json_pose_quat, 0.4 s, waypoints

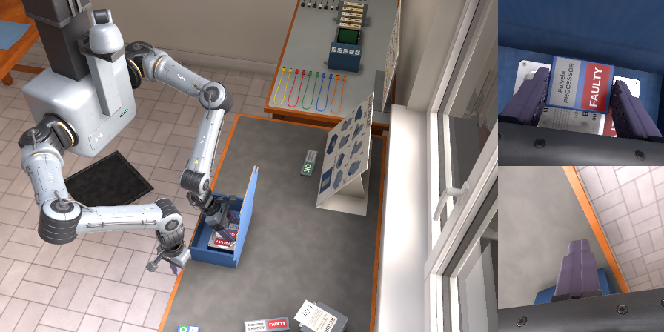R 482 -248 871, 0 0 -100, -100 1 0, 0. L 539 15 800, 53 14 -84, 26 -97 0, 69. Base. Camera 1083 -882 2310, -31 59 -74, 88 47 0
{"right": {"position": [0.482, -0.248, 0.871], "rotation": [0.000, 0.705, -0.709, -0.001], "gripper": 0.000}, "left": {"position": [0.539, 0.015, 0.800], "rotation": [0.039, -0.950, -0.126, -0.283], "gripper": 0.069}, "base": [0.000, 0.000, 0.000]}

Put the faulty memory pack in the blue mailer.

{"right": {"position": [0.482, -0.249, 0.871]}, "left": {"position": [0.539, 0.015, 0.799], "rotation": [0.038, -0.950, -0.126, -0.283], "gripper": 0.084}}
